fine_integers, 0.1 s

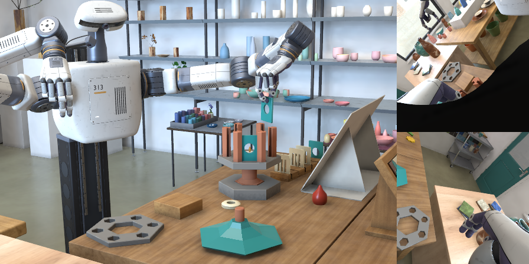R 452 -312 320, 0 0 -100, 93 -36 0, 67, tips 15 6 124, 24 88 125, 7 88 126, -10 41 66, -21 39 59. L 582 306 296, -1 -2 -100, 21 98 -2, 2, tips 15 -37 124, 24 -54 125, 7 -53 125, -10 -42 56, -22 -42 51. Base. Camera 1775 -895 547, -77 60 -21, 62 79 -2
45216,-31171,31954,-25895,-17714,7,6736,1479,575,12410,2389,8831,12521,654,8791,12555,-954,4052,6556,-2088,3875,5948,58212,30564,29555,-3295,-31123,325,161,1491,-3711,12395,2366,-5405,12500,657,-5339,12508,-996,-4197,5630,-2170,-4164,5124,0,0,0

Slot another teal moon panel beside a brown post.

45197,-31184,31947,-25893,-17711,2,6773,1487,545,12410,2394,8848,12521,648,8790,12524,-958,4060,6558,-2062,3869,5948,58414,30039,29355,-3353,-31122,286,0,1520,-4792,12020,2254,-4909,12319,621,-4774,12218,-1044,-4149,5680,-2107,-4079,5187,0,-1,0
